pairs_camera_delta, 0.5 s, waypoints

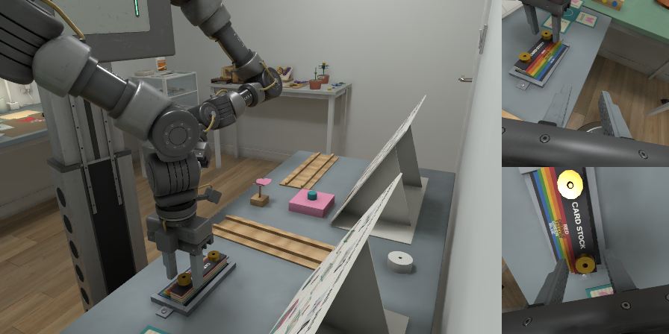R -122 201 689, 3 93 36, 88 14 -45, 48. L -178 46 868, -23 83 -51, -95 -8 29, 38. Base. Camera 487, -3 -93 -37

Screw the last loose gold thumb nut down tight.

R: position x=+0 y=+0 z=+1 grip=-31 | L: position x=+0 y=+0 z=+0 | base forward=+0 left=+0 turn_left=+0.0
